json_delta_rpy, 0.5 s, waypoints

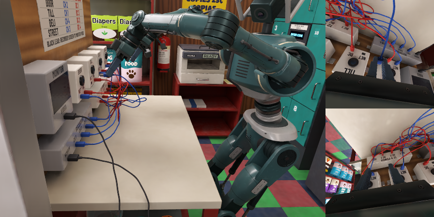R 572 -186 248, 57 -1 -82, 2 100 0, 50. L 642 114 252, 56 9 -83, -18 98 -1, 14. Base. Camera 517 938 456, -8 -92 -38, -100 7 4

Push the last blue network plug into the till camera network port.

{"right": {"position": {"x": -0.3, "y": -0.3, "z": 0.0}, "rotation": {"roll": 0.1, "pitch": -0.6, "yaw": 0.0}}, "left": {"position": {"x": 6.7, "y": -18.5, "z": -4.0}, "rotation": {"roll": 0.0, "pitch": -0.1, "yaw": -11.5}, "grip": 0.00}, "base": {"forward": 0.0, "left": 0.5, "turn_left": 0.0}}
